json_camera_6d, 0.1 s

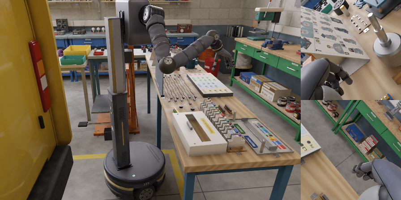R 432 -197 1357, 0 91 41, 91 -17 37, 96, tips 15 -12 123, 21 106 124, 4 106 125, -13 107 122, -28 104 102. L 159 -398 2203, 0 91 41, 6 40 -91, 33, tips 15 -14 124, 15 -80 125, 6 -44 75, -10 -40 66, -21 -39 60. Base. Camera 664, 0 -91 -41
{"right": {"position": [0.432, -0.197, 1.357], "rotation": [-0.410, -0.376, 0.831, 0.912, -0.170, 0.373], "gripper": 0.096, "thumb": [0.015, -0.012, 0.123], "index": [0.021, 0.106, 0.124], "middle": [0.004, 0.106, 0.125], "ring": [-0.013, 0.107, 0.122], "little": [-0.028, 0.104, 0.102]}, "left": {"position": [0.159, -0.398, 2.203], "rotation": [0.998, -0.025, 0.055, 0.061, 0.405, -0.913], "gripper": 0.033, "thumb": [0.015, -0.014, 0.124], "index": [0.015, -0.080, 0.125], "middle": [0.006, -0.044, 0.075], "ring": [-0.010, -0.040, 0.066], "little": [-0.021, -0.039, 0.060]}, "base": [0.000, 0.000, 0.000]}

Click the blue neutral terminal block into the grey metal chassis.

{"right": {"position": [0.432, -0.197, 1.357], "rotation": [-0.410, -0.376, 0.831, 0.912, -0.170, 0.373], "gripper": 0.096, "thumb": [0.015, -0.012, 0.123], "index": [0.021, 0.106, 0.124], "middle": [0.004, 0.106, 0.125], "ring": [-0.013, 0.107, 0.122], "little": [-0.028, 0.104, 0.102]}, "left": {"position": [0.155, -0.383, 2.219], "rotation": [0.994, -0.046, 0.104, 0.114, 0.412, -0.904], "gripper": 0.032, "thumb": [0.015, -0.014, 0.125], "index": [0.015, -0.080, 0.125], "middle": [0.006, -0.043, 0.074], "ring": [-0.010, -0.040, 0.066], "little": [-0.021, -0.039, 0.060]}, "base": [0.000, 0.000, 0.000]}
